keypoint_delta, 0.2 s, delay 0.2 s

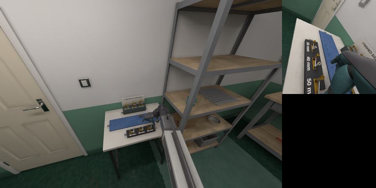R 66 694 589, 1 100 1, -91 0 41, 65, tips 15 -10 122, 15 104 118, 6 36 87, -8 32 78, -18 32 70. Base. Camera 783, 0 53 85, 100 0 0

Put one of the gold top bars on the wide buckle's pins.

R486491525499499521509499498t500507500i500493502m500500500r500500499l501500500
